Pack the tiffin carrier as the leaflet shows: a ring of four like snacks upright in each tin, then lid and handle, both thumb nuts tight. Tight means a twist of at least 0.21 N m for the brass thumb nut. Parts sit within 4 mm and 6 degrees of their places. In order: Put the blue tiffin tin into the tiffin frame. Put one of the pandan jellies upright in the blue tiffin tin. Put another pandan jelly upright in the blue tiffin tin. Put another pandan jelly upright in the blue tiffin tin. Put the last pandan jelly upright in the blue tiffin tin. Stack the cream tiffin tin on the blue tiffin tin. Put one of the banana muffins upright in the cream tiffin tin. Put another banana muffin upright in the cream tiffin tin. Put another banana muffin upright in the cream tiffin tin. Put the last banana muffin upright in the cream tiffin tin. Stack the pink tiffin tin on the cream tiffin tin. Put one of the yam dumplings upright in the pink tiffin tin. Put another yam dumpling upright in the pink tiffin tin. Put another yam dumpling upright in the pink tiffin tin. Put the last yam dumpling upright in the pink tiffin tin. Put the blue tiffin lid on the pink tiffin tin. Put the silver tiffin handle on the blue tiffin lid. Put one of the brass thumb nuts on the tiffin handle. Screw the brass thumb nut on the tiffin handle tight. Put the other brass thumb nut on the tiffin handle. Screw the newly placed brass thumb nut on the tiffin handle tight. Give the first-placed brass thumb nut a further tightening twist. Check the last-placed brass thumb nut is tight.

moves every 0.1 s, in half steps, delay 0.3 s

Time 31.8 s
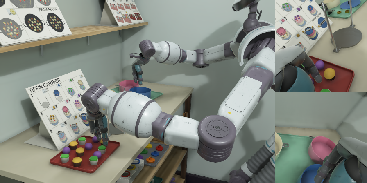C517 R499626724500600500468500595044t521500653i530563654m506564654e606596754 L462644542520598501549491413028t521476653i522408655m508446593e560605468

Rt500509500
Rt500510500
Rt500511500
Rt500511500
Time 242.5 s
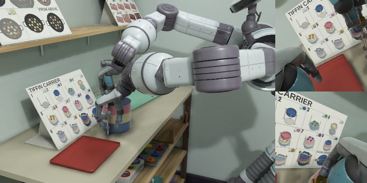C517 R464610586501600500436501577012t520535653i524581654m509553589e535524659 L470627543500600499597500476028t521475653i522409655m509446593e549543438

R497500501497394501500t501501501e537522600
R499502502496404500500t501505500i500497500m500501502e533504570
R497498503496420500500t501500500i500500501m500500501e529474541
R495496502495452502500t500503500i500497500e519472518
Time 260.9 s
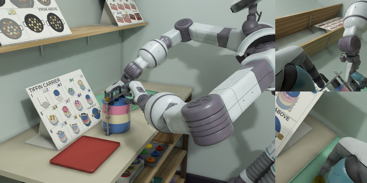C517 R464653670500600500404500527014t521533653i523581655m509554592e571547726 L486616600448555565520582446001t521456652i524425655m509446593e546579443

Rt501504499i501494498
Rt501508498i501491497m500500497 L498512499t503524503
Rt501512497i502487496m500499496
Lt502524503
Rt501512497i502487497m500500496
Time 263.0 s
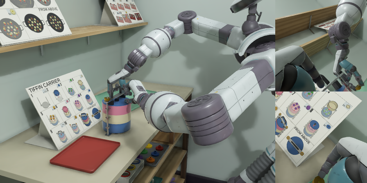C517 R470632655500600500400500501011t521535653i524577655m509556578e575533727 L486615600448555565520582446006t521462654i524425655m509446593e546579443

R524422436501468498500e506456489 Lt501515502
R522420436498468499500e505456487
R521428439498474499500 Lt501514502
R518438447499484497500
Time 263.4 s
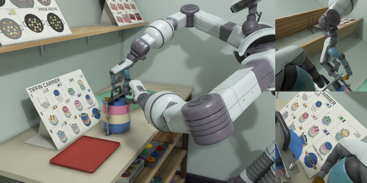C517 R476616642500600500403500477011t521535653i524577655m509556578e578524726 L486615600448556565520582446006t521462653i524425655m509446593e546579443

R512460462 Lt501513502
R507484477 L497514501
R502500490 Lt501512502
R499502497
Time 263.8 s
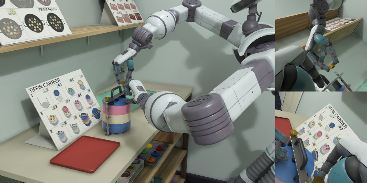C517 R480600629500600500408500460011t521535653i524577655m509556578e578516723 L486615600448555565520582446006t521462653i524425655m509446593e546579443

hold
hold
Lt501512502
hold
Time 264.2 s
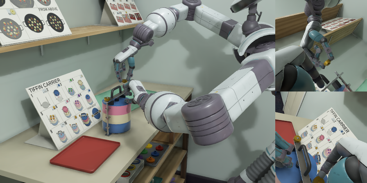C517 R482598626500600500409500459011t521535653i524577655m509556578e577514722 L486615600448556565520582446005t521460653i524425655m509446593e546579443

hold
hold
Lt501512502
R497502501 L499514502t501511502
R496504500
hold
R497502501
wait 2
R499512502499500502500
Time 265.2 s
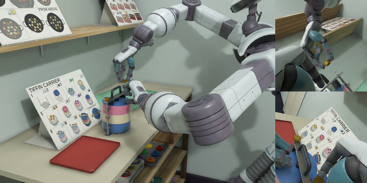C517 R481598626500600500409500459011t521535653i524577655m509556578e577515722 L486615600448556565520582446004t521459653i524425655m509446593e546579443

R499524502 L497514501
R501532503500498500500e496510500
R499528502e494506498
R498518499
L499512504
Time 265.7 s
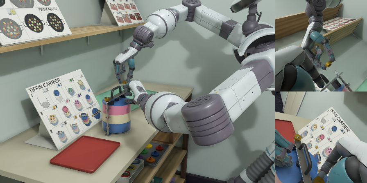C517 R482600626500600500409500459011t521535653i524577655m509556578e577516723 L486615600448556565520582446003t521459653i524425655m509446593e546579443

R497504501
hold
hold
Lt502514503
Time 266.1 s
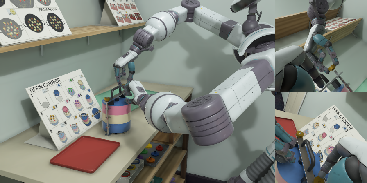C517 R482604626500600500409500459011t521535653i524577655m509556578e576517722 L486615600448556565520582446002t521458653i524425655m509446593e546579443

hold
Lt502515503
hold
R498502499500502500500
R498504499 Lt502516503
R498508499
R497510501
R497512501 Lt502516503
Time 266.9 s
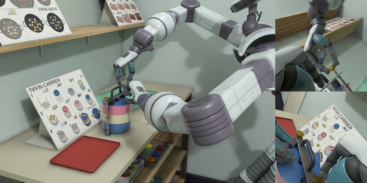C517 R482605627499600500409499459011t521535653i524577655m509556578e576517722 L486615600448556565520582446002t521458653i524425655m509446593e546579443

R497514501 Lt502517503
R497514501
R497512501
R498512499
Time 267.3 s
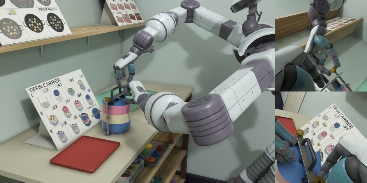C517 R482607627500600500409500459011t521535653i524577655m509556578e576518722 L486615600448556565520582446003t521458653i524425655m509446593e546579443

hold
Lt502517503
R497504501
Lt502518502
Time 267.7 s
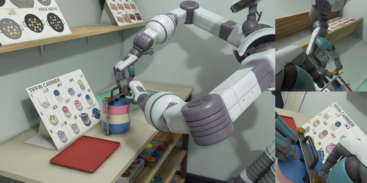C517 R482609626499600500409499459011t521535653i524577655m509556578e575519723 L486615600448556565520582446003t521458653i524425655m509446593e546579443

hold
R497504501501506498500
R499504502501530498500e491506495
R500504500501558498500 Lt502518503
R502504501500576500500t502513497i501488497
R502504501500588500500e455482449
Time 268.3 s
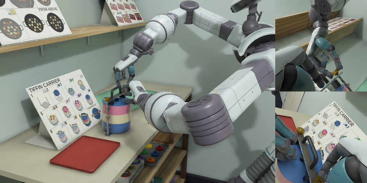C517 R482609627500600500408500461011t521535653i524577655m509556578e575519722 L486615600448555565520582446003t521458653i524425655m509446593e546579443

R501504498503596499500
R501504498503604499500e432476414
R500504496503608499500
R500504496504610500500e426492397
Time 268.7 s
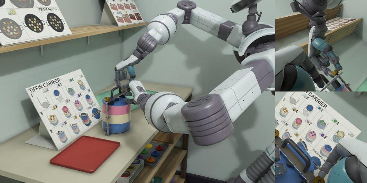C517 R482609627500600498401501510011t521536653i523578655m509556578e569519717 L486615600448555565520582446003t521459653i524425655m509446593e546579443

R500504496505608498500t502510498i501490497
R498504495503578497500t501504499i500496499e451506426
R498504495503542497500t501500500i500501500 Lt502517503
R499502497503518497500t501499500
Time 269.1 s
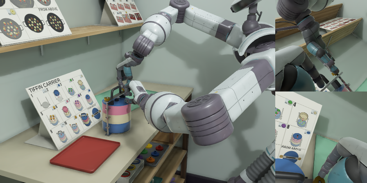C517 R483609627499600498435501576011t521536653i523578655m509556578e556516701 L486615600448555565520582446004t521459653i524425655m509446593e546579443

Rt501499500
Rt501498500i500500499
Rt501496500i500501499
Rt501494500i499507499m500499503
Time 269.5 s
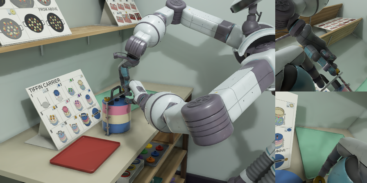C517 R483609626500600499469500595013t520535653i523580656m509556578e550517691 L486615600448555565520582446003t522459653i524425655m509446593e546579443

Ri499507499m500499507
Rt500498500m500500507
Rt500501500i500501500m499500507
Rt500501500i500499500m499500507
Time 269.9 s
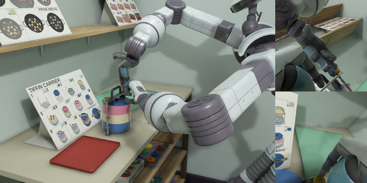C517 R483609626501600500469500595019t521530653i523584655m509556580e549517690 L486615600448555565520582446003t522459653i524425655m509446593e546579443

R497502501499500502500m500500503
R497504501499496502500i500498500m500500503
R497504503500466500500m500500502
R499504504500432500500e536488552
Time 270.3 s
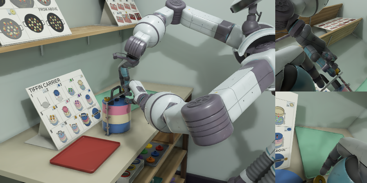C517 R483609626501600500469500595021t521530653i522587654m508555588e549517690 L486615600448555565520582446003t522459653i524425655m509446593e546579443

R499502504497412501500m500500502 L499512502
R499500504497406501500m500499502e559498582 Lt501518504
R499502504497406501500
R497500503497406501500e565512582
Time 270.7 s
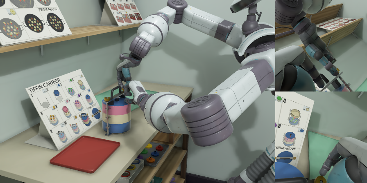C517 R482610626500600500441500581020t521530653i522586654m508555591e552516695 L486615600448555565520582446003t522459653i524425655m509446593e546579443

R497500503497408501500
R497500503497408501500t500501500e558520567 Lt501518502
R497502501497416501500t500504500i500496500e547518552
R496502500496424500500t500505500e537498533
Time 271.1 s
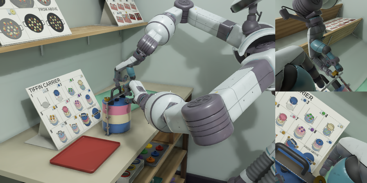C517 R482610627500600501403500526020t521530653i522586654m509554593e564517711 L486615600448555565520582446003t522459654i524425655m509446593e546579443

R496502500496438500500
R495500502497464501500t500501500i500499500
R497504501498496499500t500503499i500497499m500500499 Lt501517502
R497502501498534499500t500508498i501492498m500500496e491524501
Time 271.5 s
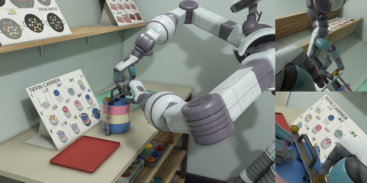C517 R482610627500600501405500468015t522534653i523583655m509554593e573519721 L486615600448555565520582446004t521459654i524425655m509446593e546579443

R500502500498564499500t501513497i502487497m500499496
R500502500498580499500m500500496
R499500497500590500500m500500496e450482445 Lt501518502
R499502497503598499500t502512497i502489497m500500496
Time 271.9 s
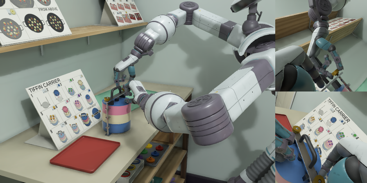C517 R482610627500600500403500475011t521536652i523580654m509554591e574521722 L486615600448555565520582446003t521459653i524425655m509446593e546579443

R500500496503604499500m500500496e429478411 L498512499
R500500496503610499500m500500496
R498500495504612500500e426490397
R498500495505604498500t502509498i500492498
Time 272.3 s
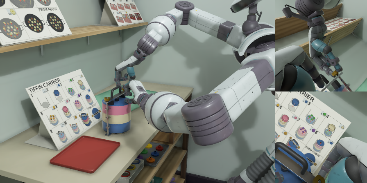C517 R482610627500600498408501539010t521536653i524579654m509554586e566520714 L486615600448555565520582446004t521459653i524425655m509446593e546579443

R498500495505570498500t501503500i500498500m500500501
R497502497503526497500t501500500i500501500m500500502
R496500500503464499500t501499500e516488519 L499514502
R497502503502414501500t501499500 Lt500516502
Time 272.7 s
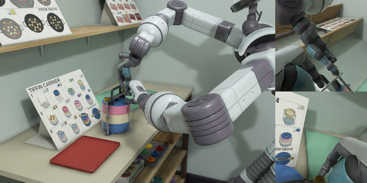C517 R483610626499600498460501591010t519536653i523579654m509554583e552519697 L486615600448555565520582446004t521460653i524425655m509446593e546579443

R499500504500388500500t501499500i500501500e566496591 L499512502
R498500506500384500500t500497500i500503500e577502602 Lt500517503
R499500504497390501500e577510595 L499510502
R497502501497396501500t501500500i499502500m500500508
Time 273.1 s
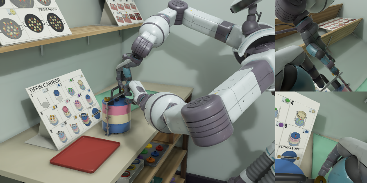C517 R482610626500600500432500573013t520535653i524581654m509554585e554519699 L486615600448555565520582446003t522459652i524425655m509446593e546579443

R497502501497408501500i499498500e558522567 L498514499t501515503
R497502503496420500500e546502543 Lt501514502
R497500503496428500500
R496500500496444500500t500501500i500501500e521504519
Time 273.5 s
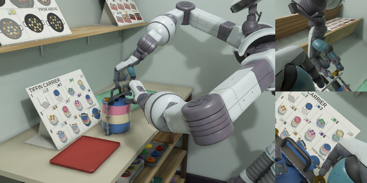C517 R482610627500600501400500504016t521532653i523583654m509553589e568520716 L486615600448555565520582446005t521460653i524425655m509446593e546579443

R496500500496472500500t500505499i500497499m500500499 Lt501515503
R498502499498508499500t501510498i501492498m500500497e500516506 Lt501515503
R500502500498546499500t501514497i502488497m500499496e489524500
R500502500498568499500m500500496
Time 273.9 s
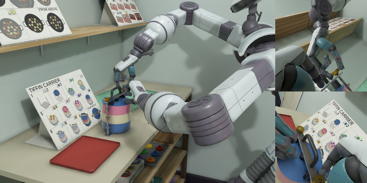C517 R482609627500600501408500460014t521534653i523582654m509554592e575521723 L486615600448556565520582446004t521459653i524425655m509446593e546579443

R500502500500582500500i502489497m500500496
R499502497502592501500t502511497m500500496e447484443
R499502497502602501500m500500496e435476424
R499502497503608499500t503512497m500500496 Lt501514503
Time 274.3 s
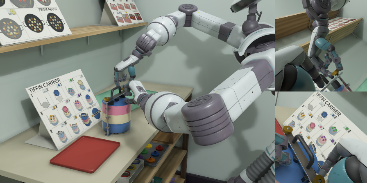C517 R482609627500600499400500493009t521537653i524580654m509554588e573524722 L486615600448556565520582446004t521459653i524425655m509446593e546579443

R497502497503610499500e424486401
R497502497503612497500m500500496
R497500497505596498500t502507499i500494499m500500499 L499514502
R497502497505560498500t500501500i500499500m500500501e462506443 Lt501514502
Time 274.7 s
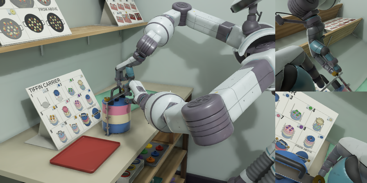C517 R483610627500600498415501553010t520537653i524579654m509554584e561521710 L486615600448555565520582446004t521459653i524425655m509446593e546579443

R496500499504528500500t500499500i500501500m500500503
R498500499503510499500m500500502 Lt501516502
Rt501499500i500501500
Rt501499500
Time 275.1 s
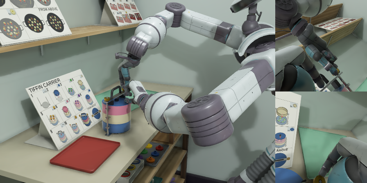C517 R483610626499600499466501594011t519536653i523581654m509554582e550522695 L486615600448556565520582446002t521458653i524425655m509446593e546579443

Rt501498500i500501500 Lt501516502
Rt502498500i500501500
R497502501t501499500
R496504500500478500500m500500501 Lt501517503
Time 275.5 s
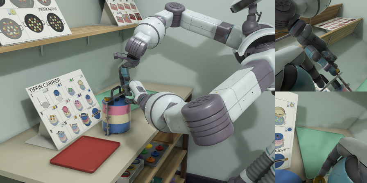C517 R483609626500600500468500595013t519535653i523582654m509554583e549522693 L486615600448556565520582446003t521458653i524425655m509446593e546579443

R496504500500436500500t501498500i500501500m500500505e533492549 L497512501
R499502504500400500500i500502500m500500507e557492581
R500500506497386501500t501498500i499502500m500501507e574494599
R498500506497386501500
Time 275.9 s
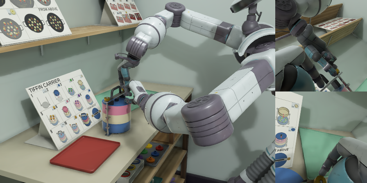C517 R482610626500600500463500593015t520533653i523583654m509554583e550522694 L486615600448555565520582446003t521458653i524425655m509446593e546579443

R497500503497392501500t500499500m500501503e574520592
R497502503497400501500t500502501i500501501e568522579
R495500502495410502500t500504501i500498501e558504556
R495500502496418500500t500505500i500497500e544490536
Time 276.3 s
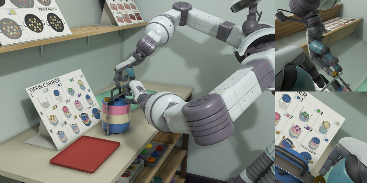C517 R482610626501600501406500533019t521531653i523585654m509554591e562521710 L486615600448555565520582446004t521459653i524425655m509446593e546579443

R496498500496428500500t500504500i500494500e530474516
R495498502496456500500t500504499i500497499e518474504
R496502500497492501500t501507498i501494498m500500498
R497500501498530499500t501512497i502490497m500499496e496510500
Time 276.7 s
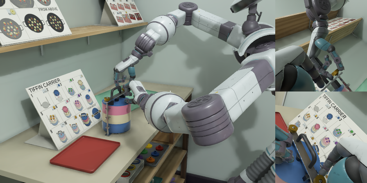C517 R482610626500600501404501471015t521534654i523583655m509555593e573521721 L486615600448556565520582446004t521459653i524425655m509446593e546579443

R500502500498558499500
R500500500500574500500t502513497i501490498m500500496e470498472
R499500497500586500500i501489498m500500496e456482451 L497512501
R499502497502598501500i501488497m500500496
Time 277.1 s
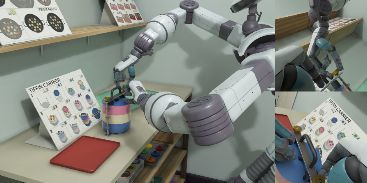C517 R482610627501600500404500473010t521537653i524580654m509554590e574519721 L486615600448555565520582446003t521459653i524425655m509446593e546579443

R499502497503606499500t503513496m500500496e432476414
R499502497503610499500t503512497i501490497m500500496
R498500495504610500500i501491498m500500496e427490398
R498500495505608498500t503510498i501493498
